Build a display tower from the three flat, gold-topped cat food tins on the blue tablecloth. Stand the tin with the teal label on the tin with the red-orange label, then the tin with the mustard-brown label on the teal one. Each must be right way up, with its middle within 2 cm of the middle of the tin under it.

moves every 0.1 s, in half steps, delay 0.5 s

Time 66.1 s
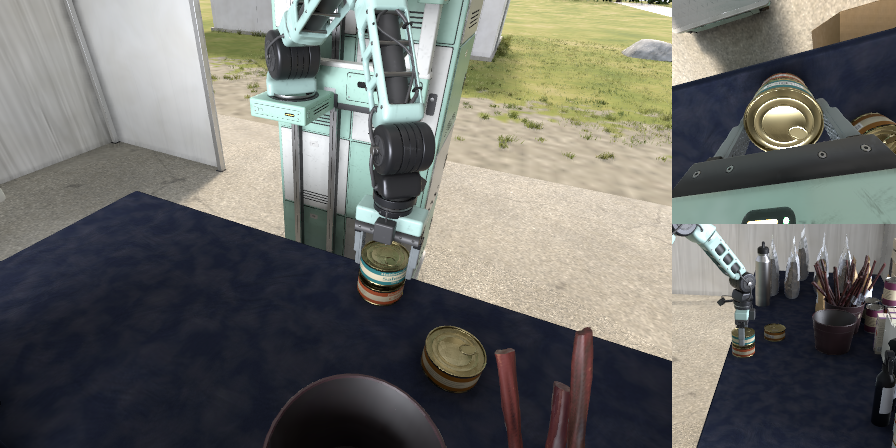C535 R525610371500600500591500458086e508491429

hold
hold
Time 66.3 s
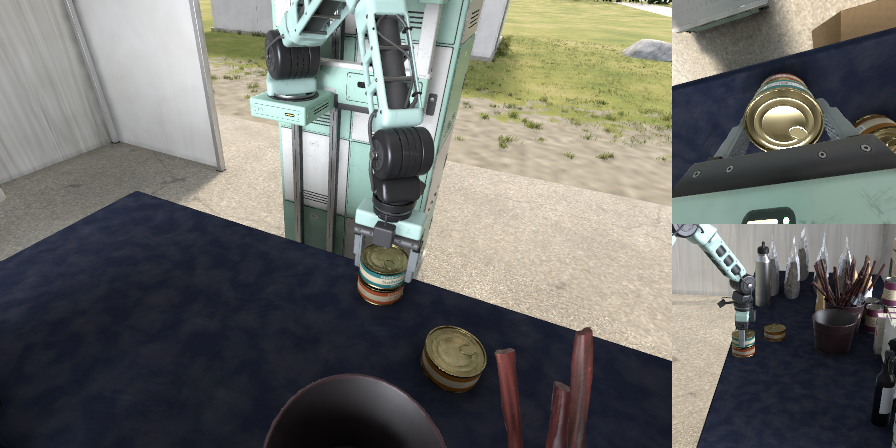C535 R525612371500600500591500458086e508492429

hold
hold
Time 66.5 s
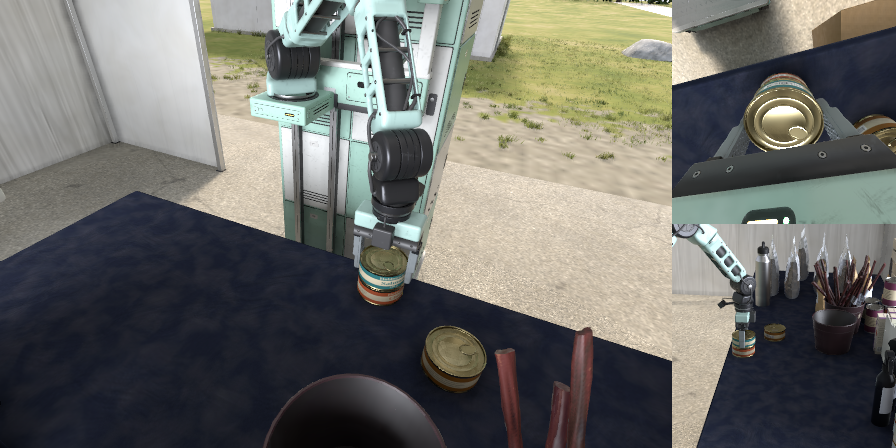C535 R525612371500600500591500458086e508492428

hold
R499486502
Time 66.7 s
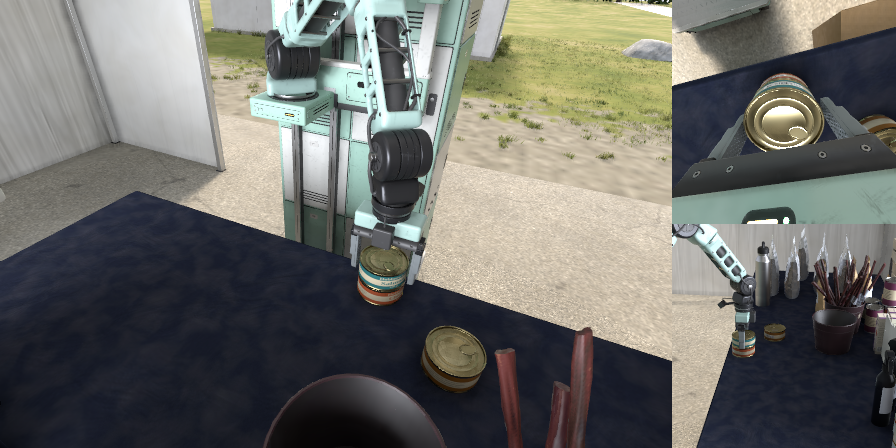C535 R525612371500600500591500458110e508492428

R500472500
R503448499
R506432492497496501500
R521428464495492502500
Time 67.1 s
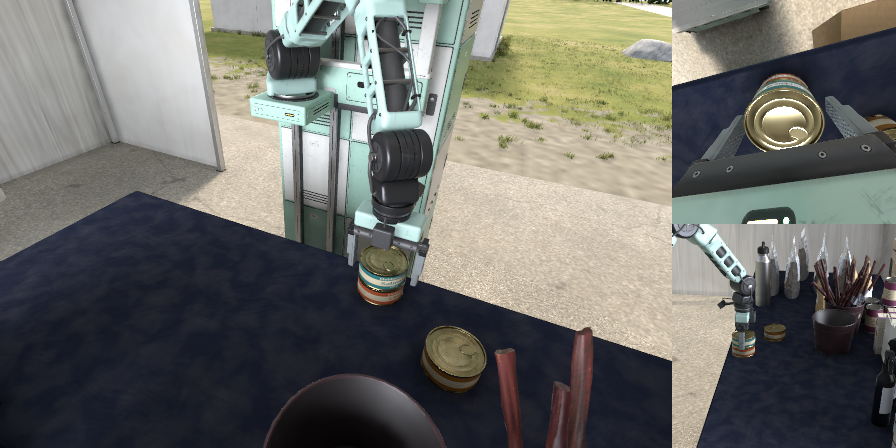C535 R525612371500600500591500458110e508492428

R538444434492488503500
R551468409488486503500
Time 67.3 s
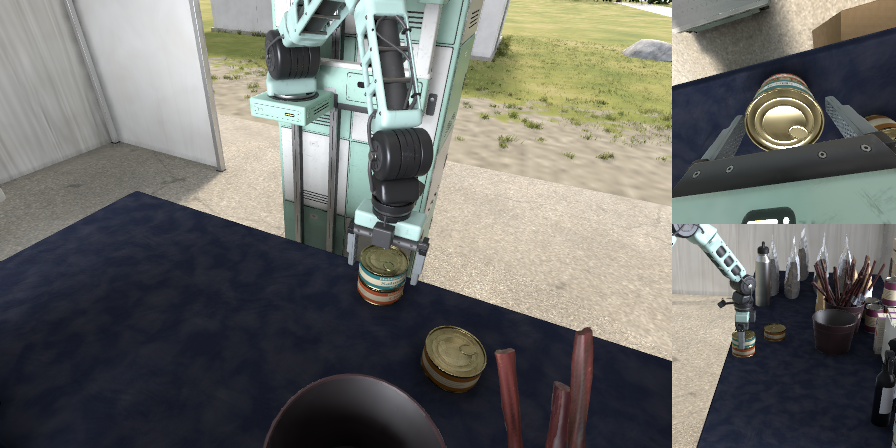C535 R525611371500600500591500458110e508492428

R555488402487484505500
R556502400485482504500
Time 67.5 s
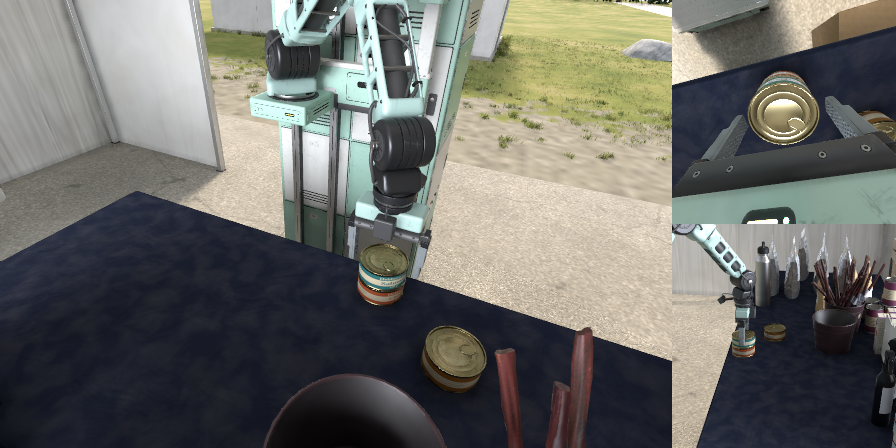C535 R525606371500600500591500458110e508489430

R557508398485480504500
R554516404483480503500
